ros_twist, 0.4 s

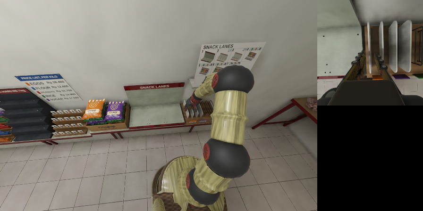R 608 -154 964, 25 0 -97, -1 -100 0, 29. Base. Head -6 53. Camera 53 182 1790, 60 -6 -80, -10 -100 0

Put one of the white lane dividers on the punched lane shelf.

twist: {linear: {x: 0.020, y: -0.002, z: -0.060}, angular: {x: 0.00, y: 0.00, z: 0.01}}
gripper: {position: 0.029}
cmd_vel: {linear: {x: 0.000, y: 0.000}, angular: {z: 0.000}}
head: {pan: 0.00, tilt: 0.00}
